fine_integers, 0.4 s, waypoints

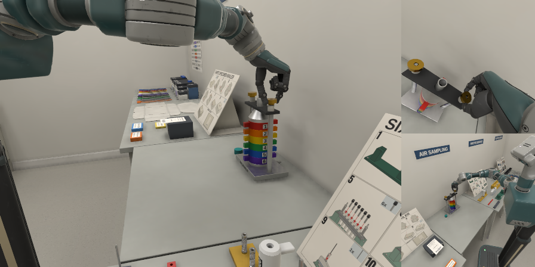R 577 -371 241, 0 0 -100, 89 -45 0, 12, tips 10 28 124, 21 66 125, 6 45 69, -10 42 62, -21 41 56. Base. Camera -11 -833 388, 56 77 -31, 80 -60 -5
57671,-37115,24133,26705,16514,58,1195,1048,2828,12444,2096,6560,12548,621,4485,6933,-1003,4181,6243,-2138,4052,5603,0,0,0

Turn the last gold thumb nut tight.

57663,-37092,24206,26726,16471,67,1398,1819,2536,12437,1415,6834,12535,620,4484,6853,-1008,4181,6265,-2100,4055,5598,-8,-4,2
